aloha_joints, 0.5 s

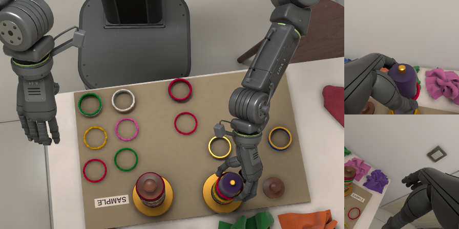R joints 132 28 -115 96 -88 67 -113, 563 -80 469, 0 0 -100, 100 0 0, 81, tips 13 -10 103, 18 89 104, 3 90 105, -11 90 102, -24 88 86. L joints 43 46 -49 87 28 -44 90, 665 264 188, 41 -48 -78, -81 -59 -6, 57, tips 13 -5 105, 20 -73 106, 6 -77 105, -8 -35 50, -18 -34 45. Torso joints 798. Camera 802 122 1370, -25 1 -97, 2 100 1
[0.747, 0.806, -0.855, 1.513, 0.483, -0.770, 1.579, 0.71, 0.013, -0.005, 0.105, 0.020, -0.073, 0.106, 0.006, -0.077, 0.105, -0.008, -0.035, 0.050, -0.018, -0.034, 0.045, 2.302, 0.484, -2.007, 1.681, -1.537, 1.170, -1.968, 1.00, 0.013, -0.010, 0.103, 0.018, 0.089, 0.104, 0.003, 0.090, 0.105, -0.011, 0.090, 0.102, -0.024, 0.088, 0.086, 0.798]

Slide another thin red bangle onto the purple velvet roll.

[0.654, 0.716, -0.854, 1.343, 0.372, -0.607, 1.594, 0.53, 0.013, -0.011, 0.104, 0.020, -0.073, 0.106, 0.006, -0.071, 0.105, -0.008, -0.035, 0.050, -0.018, -0.034, 0.045, 2.302, 0.484, -2.007, 1.682, -1.537, 1.170, -1.967, 1.00, 0.013, -0.010, 0.103, 0.018, 0.089, 0.104, 0.003, 0.090, 0.105, -0.011, 0.090, 0.102, -0.024, 0.088, 0.086, 0.798]
